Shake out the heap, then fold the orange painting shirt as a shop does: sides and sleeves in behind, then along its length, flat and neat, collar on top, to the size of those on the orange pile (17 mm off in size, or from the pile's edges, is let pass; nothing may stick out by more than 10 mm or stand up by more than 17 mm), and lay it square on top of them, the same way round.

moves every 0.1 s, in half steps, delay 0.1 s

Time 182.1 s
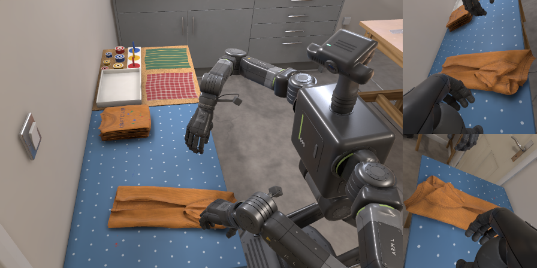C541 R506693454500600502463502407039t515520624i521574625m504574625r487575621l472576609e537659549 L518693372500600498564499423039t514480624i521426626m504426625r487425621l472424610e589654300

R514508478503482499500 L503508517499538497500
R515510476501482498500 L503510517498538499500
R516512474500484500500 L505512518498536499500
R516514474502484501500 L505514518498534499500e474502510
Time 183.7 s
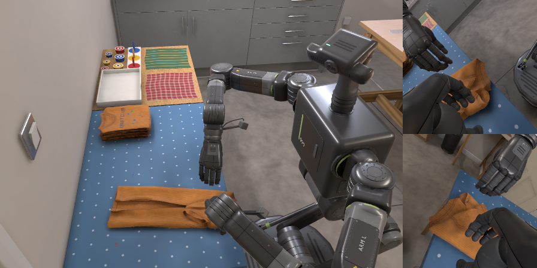C541 R516709433501600505494505400039t515520624i521574625m504574625r487575621l472576609e525667531 L520709385500600495499495400039t514480624i521426626m504426625r487425621l472424610e571662308

R508536486 L502534510
R508532488 L503534508
R505520494 L503522503
hold
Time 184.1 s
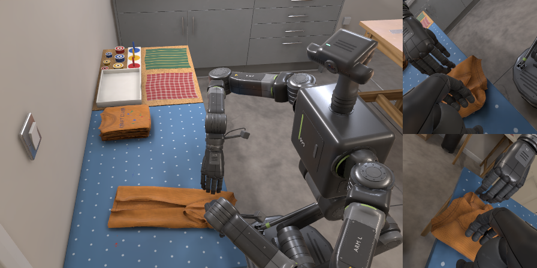C541 R518716429500600505495505400039t515520624i521574625m504574625r487575621l472576609e524671528 L520717387500600495498495400039t514480624i521426626m504426625r487425621l472424610e570665309

R502500501
R502498501
hold
R502500501 L502502501
R502504501 L502504501
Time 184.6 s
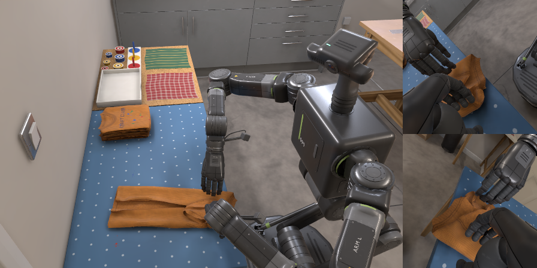C541 R518717429500600505494505400039t515520624i521574625m504574625r487575621l472576609e524672528 L520718387500600495498495400039t514480624i521426626m504426625r487425621l472424610e570665310

R502508501 L502508501
R502510501 L501508503
R502512501500498500500 L501510503
R502510501 L502510501
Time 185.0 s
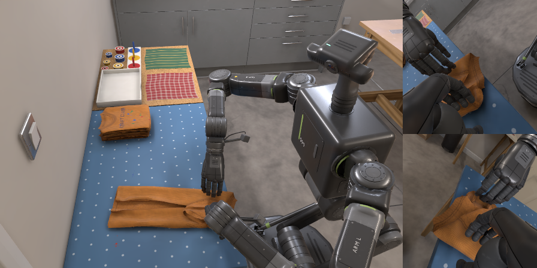C541 R518719429500600505494505400039t515520624i521574625m504574625r487575621l472576609e524673528 L520719387500600495498495400039t514480624i521426626m504426625r487425621l472424610e570666310

R502510501 L502510501
R502510501 L502510501
R502508501 L504508502498500499500
R502506501 L504506502e498494499
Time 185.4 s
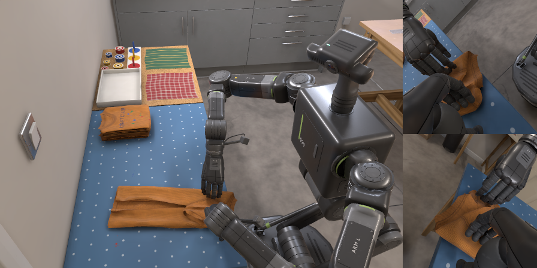C541 R518722429500600505495505400039t515520624i521574625m504574625r487575621l472576609e525674528 L520722387500600495498495400039t514480624i521426626m504426625r487425621l472424610e570667310

hold
L502500501
Lm500499500
R502500501
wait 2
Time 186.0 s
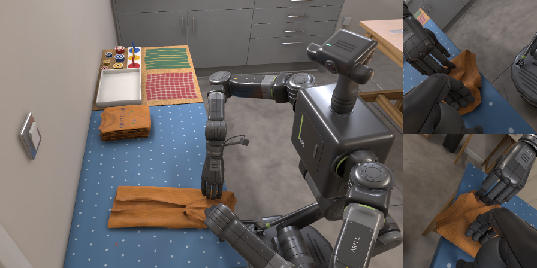C541 R518723429500600505495505400039t515520624i521574625m504574625r487575621l472576609e525675528 L521723387500600494498494400039t514480624i521426626m504426625r487425621l472424610e570666310

Li500499500
R501500503 Lr501500501
hold
Lm499499500
hold
Rm501500501
Lr499500500
Lr499500499
Lm501500500
R504498502 L502502501
R503498503503502499500 L502504501
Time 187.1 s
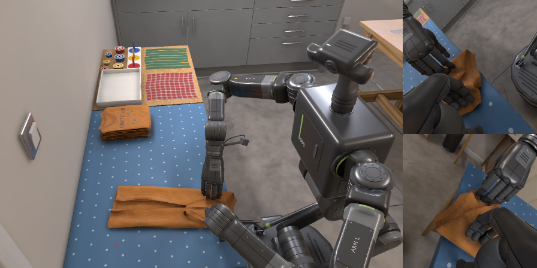C541 R518723429500600505495505400039t515520624i521574625m505574626r487575621l472576609e525675528 L521723387500600494498494400040t514480624i521425626m504426625r487425621l472424610e570667310

Li500500499
R503500503m499499500 L500502500
R502500505 L500502500499500502500m500499501
R501500507m499499499 L502502501
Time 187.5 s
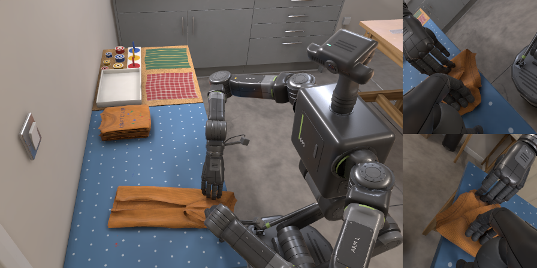C541 R518723429501600506494506400039t515520624i521574625m504574626r487575621l472576609e525675528 L520723387500600495498495400040t514480624i521426625m504426625r487425621l472424610e570667310

R503498508 Lr500499501
R502498510 Li500500501
R502498510 Lm500499501
R502498510
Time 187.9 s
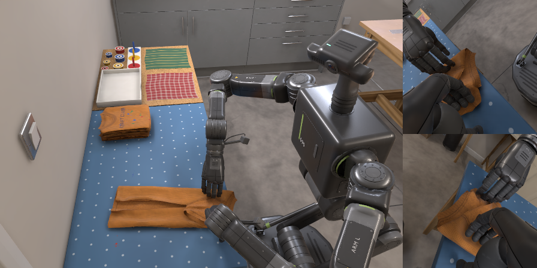C541 R518723431501600506494506400039t515520624i521574625m504574625r487575621l472576609e525674529 L521723387499600495498495400039t514480624i521426625m504426625r487425622l472424610e570667310

R501498512m501500500
R501498512
R501498512 Lm500498501
R501498512 L501502498
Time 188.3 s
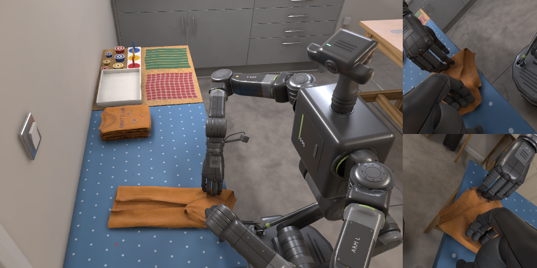C541 R519723433501600506494506400039t515520624i521574625m504574625r487575621l472576609e526674531 L521723387499600495498495400039t514480624i521426625m504426625r487425622l472424610e570667310

R502498510
R503498508 Li500499500r501500500
hold
Lr500500499
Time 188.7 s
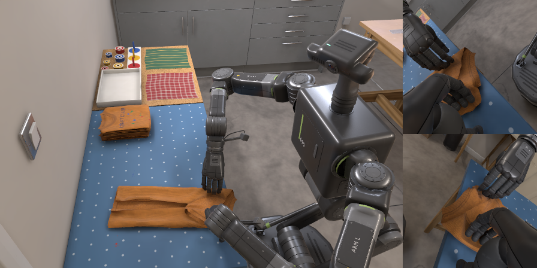C541 R519723435501600506495506400039t515520624i521574625m504574625r487575621l472576609e528674533 L520723387499600495498495400040t514480624i521426625m504426625r488425622l472424610e570667310

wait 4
R499498502 Lm499498500
hold
hold
Li499500501
Lm500499501
hold
R502490501 L501494498500498500500
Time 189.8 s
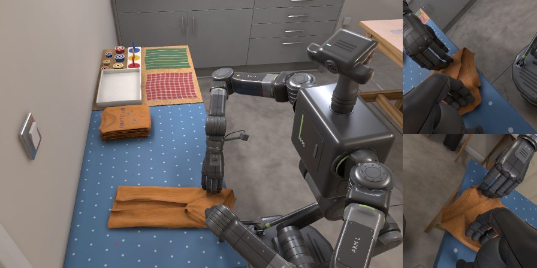C541 R518723435501600506495506400039t515520624i521574625m505574625r487575621l472576609e528674533 L521723387499600495498495400040t514480624i521426626m504425625r488425621l472424610e570667310

R502478501499500502500 L501480498i500499500
R503468499e496480505 L503468499i500500499
R504464500 L503462499i501500499m500501500
R504466502497500501500 L503464499
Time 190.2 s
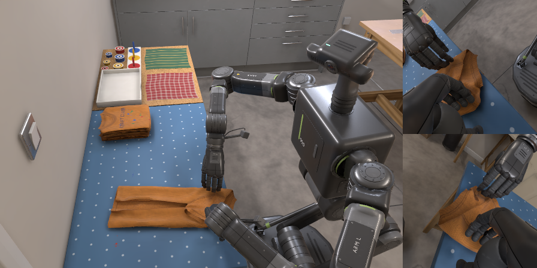C541 R518719435500600506494506400039t515520624i521574625m505574625r487575621l472576609e527672534 L521720386500600495499495400040t514480624i520425626m504425626r488425621l472424610e570666309

R502470501 L503468499
R502474501498504499500 L502472501501496498500
R504474502498508499500 L502474501501490498500
R505476502497512501500 L502476501500486500500
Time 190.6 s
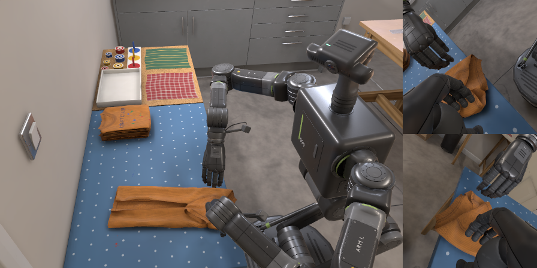C541 R519713435500600504493504400039t515520624i521574625m505574625r487575621l472576609e527669534 L521713386500600495500495400040t514480624i521426625m504425626r488425621l472424610e571663309

R507476503499516502500 L503476499500482500500
R506478505499522502500 L503476499502476501500
R506478505497526501500 L503478499502472501500
R508480506497530501500 L502482501502468501500
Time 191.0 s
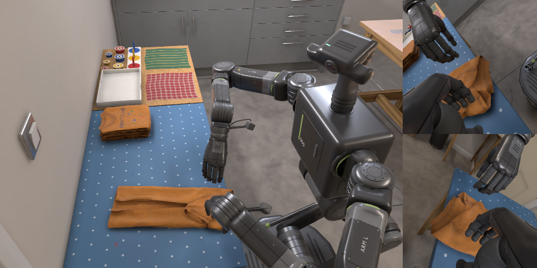C541 R520708435499600503481503402039t515520624i521574625m505574625r487575621l472576609e527667535 L521709386501600496513496401040t514480624i521426625m504426626r488425621l472424610e573661307

R511484505497534501500 L502484501502466501500
R511488505497536501500 L504486500502464501500e520484489
R510490507497536501500 L504488500502462501500
R510490507498536499500 L504490502504460502500
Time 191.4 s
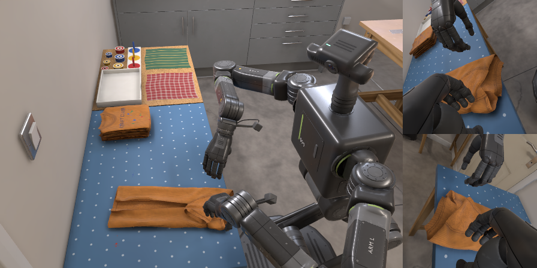C541 R521705436499600501458501409039t515520624i521574625m505574625r487575621l472576609e528666536 L521705386501600497537497407040t514480624i521426625m504426626r488425621l472424610e577659305

R510492507498534499500 L504494502504462502500
R511496505497532501500e491496490 L503496499501466503500
R509498504499528502500e490496487 L502496501501470503500
R506498505500518500500 L502496501502478501500
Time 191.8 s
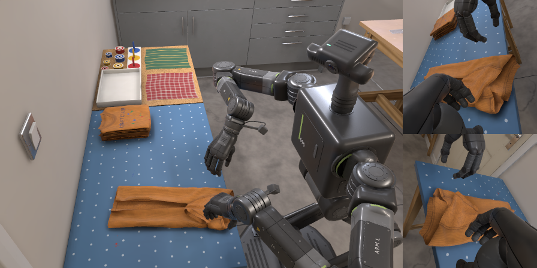C541 R523704438500600499437499422039t515520624i521574625m505574625r487575621l472576609e527666535 L522704386500600499561499421040t514480624i521426625m504426626r488425621l472424610e581658303

R504498502500508500500 L504498502
R502498501
R502498501
hold
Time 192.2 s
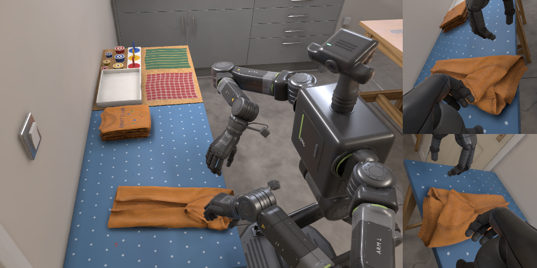C541 R524704438499600499430499428039t515520624i521574625m505574625r487575621l472576609e526666533 L522704386500600500569500427040t514480624i521426625m504426626r488425621l472424610e582657303

R494498495501494498500 L502500501498506499500
R481498485501484498500 L502500501498516499500
R468500475503476499500 L499502502498522499500
R461500469502474501500 L499504502498526499500
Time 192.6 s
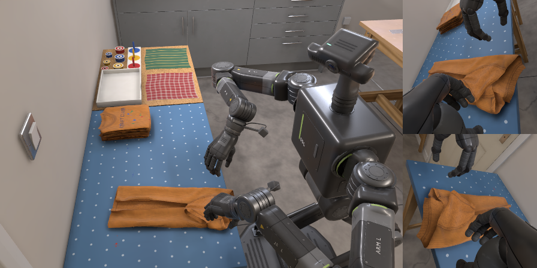C541 R522704436500600500434500425039t515520624i521574625m505574625r487575621l472576609e526666533 L522704386501600499565499424040t514480624i521426625m504426626r488425621l472424610e581657303

R456502465501472498500 L502508501496530498500
R455502464501468498500 L502508501496532498500
R451504463503468499500 L499510502498530499500
R450506460502470501500 L499512502498530499500
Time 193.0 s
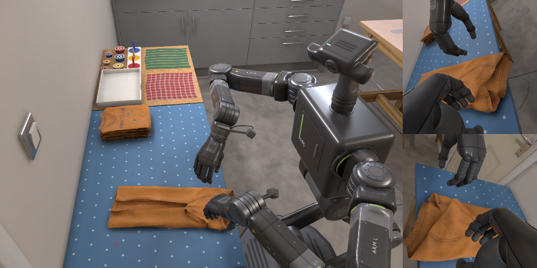C541 R513704429501600502452502412039t515520624i521574625m505574625r487575621l472576609e523666528 L522706386501600497547497412040t514480624i521426625m504426626r488425621l472424610e579658304

R451508458502470501500 L501514503498530499500
R451510458503472499500 L501514503498530499500
R451510458501476498500 L501514503497528501500
R453512459500478500500 L501516503497526501500e483502508
